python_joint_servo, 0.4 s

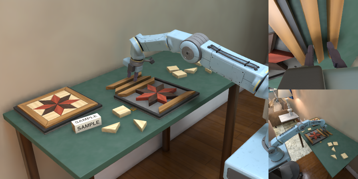R joints -3 69 -10 37 -10 73 -114, 815 2 46, 21 0 -98, 98 0 21, 35. Torso joints 462. Base. Camera -182 957 659, 65 -62 -44, -70 -71 -4
arm.servo_j([-0.049, 1.205, -0.167, 0.643, -0.181, 1.283, -1.985])
arm.gripper.move(0.035)
torso.move(0.462)
base.move(0.000, 0.000, 0.000)

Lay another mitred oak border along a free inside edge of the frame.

arm.servo_j([-0.049, 1.229, -0.158, 0.664, -0.168, 1.229, -1.966])
